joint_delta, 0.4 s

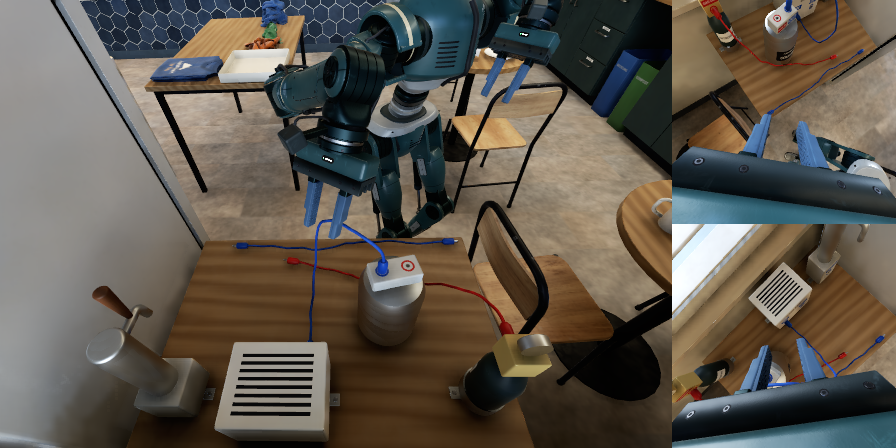R joints 69 82 -42 81 -121 104 -123, 406 -656 1141, 14 -39 -91, -93 -36 1, 36. L joints 133 2 -106 95 -46 48 -2, 353 -167 1181, 6 -48 -88, -99 -13 0, 36. Torso joints 435. Base. Camera 679 -812 1487, -56 37 -74, 58 81 -4

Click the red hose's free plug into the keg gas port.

R501499500500499501500500 L500501500500500500500500 B502502490
